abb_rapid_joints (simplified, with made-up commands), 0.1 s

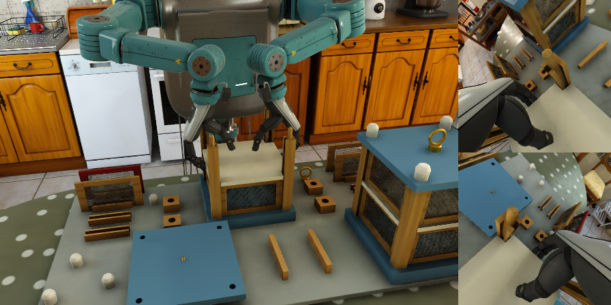R joints 94 23 -96 86 85 -89 154, 513 -85 161, -2 51 -86, -1 -86 -51, 67, tips 15 8 125, 21 90 125, 4 90 125. L joints 98 12 -103 78 89 -89 157, 515 48 158, -1 -42 -91, 1 -91 42, 66, tips 15 -8 124, 21 -89 125, 4 -89 125. Torso joints 301. Base. Camera 1287 -175 591, -87 13 -48, 17 99 -3
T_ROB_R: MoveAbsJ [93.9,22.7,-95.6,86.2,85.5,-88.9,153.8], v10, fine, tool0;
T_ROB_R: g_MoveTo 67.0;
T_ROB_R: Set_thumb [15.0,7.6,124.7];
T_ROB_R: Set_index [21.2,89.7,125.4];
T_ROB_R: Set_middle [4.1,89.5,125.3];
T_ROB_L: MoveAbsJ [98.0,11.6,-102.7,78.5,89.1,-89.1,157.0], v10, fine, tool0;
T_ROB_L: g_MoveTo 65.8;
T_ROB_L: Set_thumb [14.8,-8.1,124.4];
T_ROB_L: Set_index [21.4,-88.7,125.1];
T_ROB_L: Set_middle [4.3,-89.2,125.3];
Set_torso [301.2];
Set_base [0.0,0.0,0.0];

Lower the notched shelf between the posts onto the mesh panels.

T_ROB_R: MoveAbsJ [93.9,24.9,-95.2,87.6,85.7,-88.8,152.7], v100, fine, tool0;
T_ROB_R: g_MoveTo 58.4;
T_ROB_R: Set_thumb [15.0,17.7,124.7];
T_ROB_R: Set_index [21.1,89.5,125.5];
T_ROB_R: Set_middle [4.3,88.6,125.3];
T_ROB_L: MoveAbsJ [98.1,13.9,-102.4,80.3,89.0,-88.8,156.6], v100, fine, tool0;
T_ROB_L: g_MoveTo 55.8;
T_ROB_L: Set_thumb [14.8,-19.2,124.4];
T_ROB_L: Set_index [21.2,-87.4,125.2];
T_ROB_L: Set_middle [3.8,-89.6,125.3];
Set_base [0.2,0.0,0.0];
